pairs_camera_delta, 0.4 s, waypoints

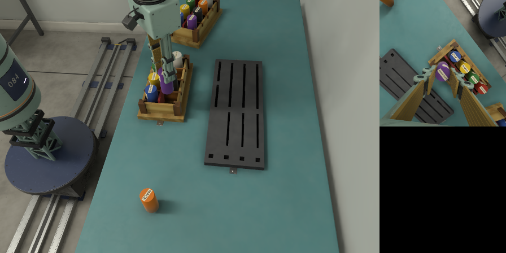R -75 -167 860, 5 58 82, -56 -66 50, 37. Camera 775, -5 -57 -82

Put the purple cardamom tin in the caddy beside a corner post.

position x=+3 y=+8 z=+16 rotation rx=-0.2 ry=-1.9 rz=-2.7 grip=-5
